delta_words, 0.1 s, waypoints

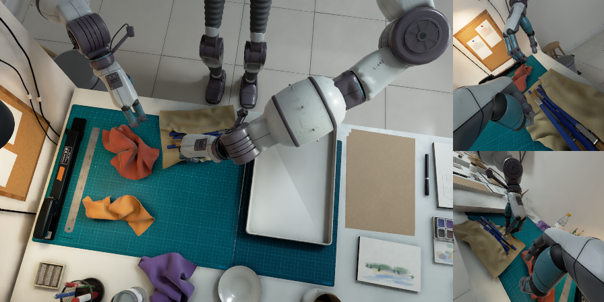R -262 935 413, 8 99 -8, 36 -11 -93, 40, tips 21 27 153, 30 88 154, 6 88 154. L -81 1004 293, -5 100 0, 99 5 -10, 0, tips 21 -52 154, 30 -64 155, 6 -64 154. Base. Camera 1038, 1 96 29, 100 -1 0

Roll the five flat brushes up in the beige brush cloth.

R left 1 up 1 away 1 cw 1 close 1t500500500i500500500m500500500 L near 24 cw 1 tipright 1t501486495i500510496m500504498 B500500500
